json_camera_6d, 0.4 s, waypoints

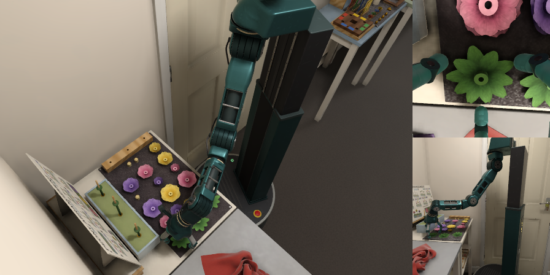R -97 374 1236, -5 58 81, 94 -25 24, 85, tips 0 -51 153, 44 25 153, -44 26 153. Base. Camera 1249, 5 -58 -81
{"arm": {"position": [-0.097, 0.374, 1.236], "rotation": [-0.343, -0.773, 0.533, 0.938, -0.252, 0.237], "gripper": 0.085, "thumb": [0.000, -0.051, 0.153], "index": [0.044, 0.025, 0.153], "middle": [-0.044, 0.026, 0.153]}, "base": [0.000, 0.000, 0.000]}

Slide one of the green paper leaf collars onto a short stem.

{"arm": {"position": [-0.097, 0.380, 1.242], "rotation": [-0.346, -0.772, 0.533, 0.937, -0.256, 0.237], "gripper": 0.083, "thumb": [0.000, -0.048, 0.153], "index": [0.042, 0.025, 0.152], "middle": [-0.042, 0.025, 0.153]}, "base": [0.000, 0.000, 0.000]}
